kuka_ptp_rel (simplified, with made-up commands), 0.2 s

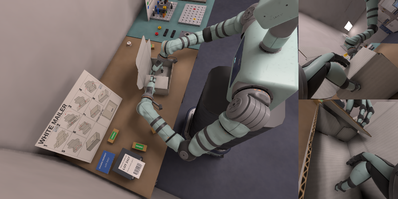R joints 38 27 -38 94 68 -76 16, 483 -54 15, 0 1 -100, 60 80 1, 64, tips 13 1 105, 18 75 107, 3 82 105. L joints 27 34 -25 92 127 -62 -54, 458 71 91, 12 -65 -75, -14 74 -66, 60, tips 13 -4 105, 18 -76 106, 3 -78 105. Torso joints 306. Base. Camera 228 515 896, 25 -38 -89, -93 -34 -12

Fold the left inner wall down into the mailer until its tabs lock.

R: GRIP(71.7)
L: PTP_REL {A1 2.52, A2 2.45, A3 -3.41, A4 1.75, A5 -5.46, A6 1.46, A7 5.99}
L: GRIP(54.7)
L: SET_thumb({thumb_x -0.8, thumb_y -1.2, thumb_z 0.0})
L: SET_index({index_x 0.0, index_y 1.1, index_z 0.0})
L: SET_middle({middle_x 0.0, middle_y 1.3, middle_z 0.0})
